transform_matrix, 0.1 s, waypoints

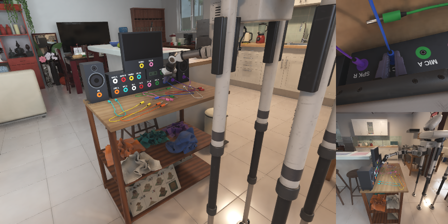R 919 -141 853, 54 -1 -84, 0 100 -1, 13. Base. Camera -313 671 1209, 77 -51 -39, -57 -82 -5
matrix: -0.841 0.003 0.540 0.919 0.000 1.000 -0.007 -0.141 -0.541 -0.006 -0.841 0.853; gripper: 0.013
base: 0.000 0.000 0.000

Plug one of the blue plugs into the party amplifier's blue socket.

matrix: -0.837 0.004 0.547 0.918 0.000 1.000 -0.007 -0.140 -0.547 -0.006 -0.837 0.853; gripper: 0.026
base: -0.001 0.000 0.000
